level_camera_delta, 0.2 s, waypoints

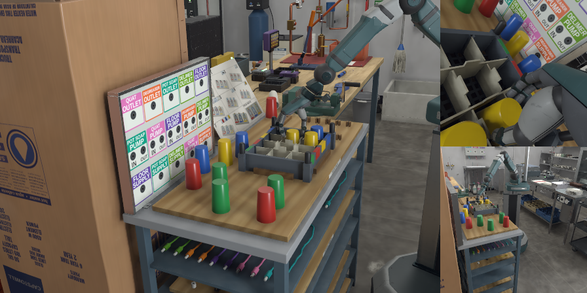R 236 578 1557, 0 100 0, -100 0 4, 53, tips 15 12 124, 24 80 126, 7 80 126. Base. Camera 689, -2 37 93, 100 5 0

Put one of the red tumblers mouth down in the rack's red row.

R500498501500500500500t500500500i500501500m500501500 B500500500
